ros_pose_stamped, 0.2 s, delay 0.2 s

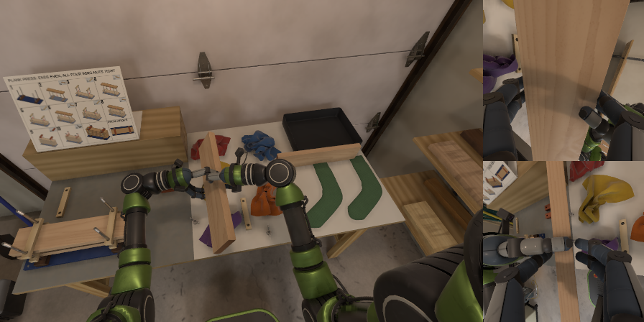R 528 -17 327, 42 46 -78, 0 -86 -50, 34, tips 0 -26 145, 12 26 146, -12 26 147. L 542 2 297, 1 -87 -50, 2 -50 87, 93, tips 0 53 145, 12 -57 146, -12 -57 146. Base. Camera 108 -14 977, 60 -11 -79, -18 -98 0
right_pose: {position: {x: 0.5284, y: -0.0174, z: 0.3271}, orientation: {x: -0.943, y: 0.056, z: -0.209, w: 0.254}}
right_gripper: {position: 0.0344}
right_thumb: {thumb_x: 0.0000, thumb_y: -0.0259, thumb_z: 0.1448}
right_index: {index_x: 0.0115, index_y: 0.0255, index_z: 0.1465}
right_middle: {middle_x: -0.0115, middle_y: 0.0257, middle_z: 0.1465}
left_pose: {position: {x: 0.5420, y: 0.0023, z: 0.2972}, orientation: {x: 0.866, y: 0.012, z: -0.004, w: 0.500}}
left_gripper: {position: 0.0932}
left_thumb: {thumb_x: 0.0000, thumb_y: 0.0533, thumb_z: 0.1449}
left_index: {index_x: 0.0115, index_y: -0.0570, index_z: 0.1464}
left_middle: {middle_x: -0.0115, middle_y: -0.0570, middle_z: 0.1464}
base: {forward: 0.0000, left: 0.0000, turn_left: 0.000}

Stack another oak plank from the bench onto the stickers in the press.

right_pose: {position: {x: 0.5249, y: -0.0195, z: 0.3309}, orientation: {x: -0.943, y: 0.056, z: -0.208, w: 0.254}}
right_gripper: {position: 0.0400}
right_thumb: {thumb_x: 0.0000, thumb_y: -0.0289, thumb_z: 0.1455}
right_index: {index_x: 0.0115, index_y: 0.0278, index_z: 0.1468}
right_middle: {middle_x: -0.0115, middle_y: 0.0280, middle_z: 0.1468}
left_pose: {position: {x: 0.5420, y: 0.0027, z: 0.2992}, orientation: {x: 0.866, y: 0.012, z: -0.004, w: 0.500}}
left_gripper: {position: 0.0782}
left_thumb: {thumb_x: 0.0000, thumb_y: 0.0149, thumb_z: 0.1393}
left_index: {index_x: 0.0115, index_y: -0.0228, index_z: 0.1446}
left_middle: {middle_x: -0.0115, middle_y: -0.0227, middle_z: 0.1446}
base: {forward: -0.0001, left: 0.0000, turn_left: 0.000}
